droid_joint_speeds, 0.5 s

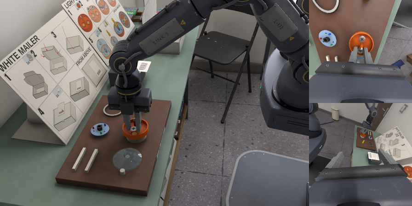R joints 6 18 3 98 45 74 43, 447 -88 317, 0 90 -43, 89 20 40, 110. L joints 19 36 -10 82 -15 55 84, 489 435 77, 0 0 -100, -97 -23 0, 18. Torso joints 496. Base. Camera 149 1024 670, 33 -72 -61, -92 -38 -5

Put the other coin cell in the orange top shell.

[0.00, 0.00, 0.00, 0.00, 0.00, 0.00, 0.00, 0.00, 0.01, 0.04, 0.00, 0.01, 0.00, -0.05, 0.00, 0.89, 0.000, 0.000, 0.000, 0.000]
